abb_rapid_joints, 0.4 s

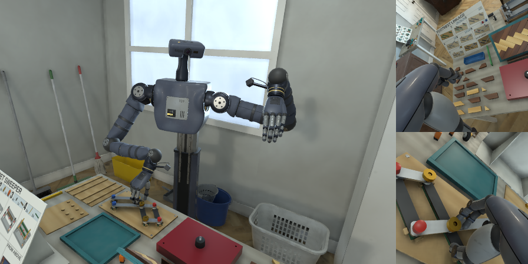R joints 24 26 -74 115 -8 -97 90, 384 -69 46, 1 0 -100, 95 -30 1, 36, tips 16 24 124, 25 78 126, 6 72 125, -10 40 66, -22 39 60. L joints 8 78 34 116 83 -99 19, 409 455 470, 0 0 -100, -100 0 0, 96, tips 15 12 123, 21 -106 124, 4 -106 125, -13 -107 122, -28 -104 102. Torso joints 784. Base. Camera 1260 414 718, -92 -23 -30, -26 96 6
T_ROB_R: MoveAbsJ [23.7,26.1,-74.4,115.2,-8.0,-97.2,90.4], vmax, fine, tool0;
T_ROB_R: g_MoveTo 35.8;
T_ROB_R: Set_thumb [15.5,24.2,124.2];
T_ROB_R: Set_index [25.0,78.1,126.2];
T_ROB_R: Set_middle [6.5,72.0,125.5];
T_ROB_R: Set_ring [-10.2,40.0,65.7];
T_ROB_R: Set_little [-21.6,38.7,59.9];
T_ROB_L: MoveAbsJ [8.4,78.1,34.2,115.8,82.8,-99.0,19.0], vmax, fine, tool0;
T_ROB_L: g_MoveTo 96.0;
T_ROB_L: Set_thumb [15.0,12.0,123.1];
T_ROB_L: Set_index [21.1,-105.7,124.2];
T_ROB_L: Set_middle [4.0,-106.2,125.3];
T_ROB_L: Set_ring [-12.6,-106.9,121.5];
T_ROB_L: Set_little [-28.2,-104.4,102.2];
Set_torso [784.0];
Set_base [0.0,0.0,0.0];

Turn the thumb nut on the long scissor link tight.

T_ROB_R: MoveAbsJ [26.1,25.2,-72.1,111.1,-4.8,-94.5,88.2], vmax, fine, tool0;
T_ROB_R: g_MoveTo 29.6;
T_ROB_R: Set_thumb [15.8,24.1,124.2];
T_ROB_R: Set_index [23.4,69.3,125.4];
T_ROB_R: Set_middle [6.5,69.0,125.5];
T_ROB_R: Set_ring [-10.4,40.7,64.7];
T_ROB_R: Set_little [-21.3,38.6,60.0];
T_ROB_L: MoveAbsJ [8.4,78.2,34.2,115.8,82.8,-99.0,19.1], vmax, fine, tool0;
Set_base [-0.1,0.0,-0.1];
